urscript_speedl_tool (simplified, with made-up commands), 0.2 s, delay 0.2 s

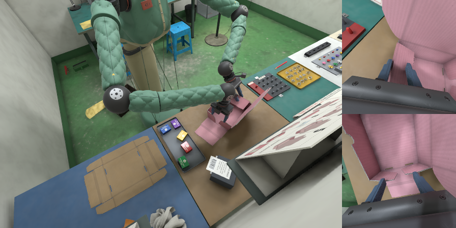R 209 814 542, -1 100 0, 71 1 -71, 73. L 362 828 687, 46 75 -48, -70 -4 -72, 38. Base. Camera 905, -7 81 58, 100 9 0

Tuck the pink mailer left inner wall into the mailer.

right: speedl(in_tool([0.003, -0.004, 0.016, 0.02, -0.01, -0.01]), a=5)
right: rq_move(128)
left: speedl(in_tool([0.000, 0.000, 0.000, 0.00, 0.00, 0.00]), a=5)
left: rq_move(169)
set_base([0.000, 0.000, 0.00])
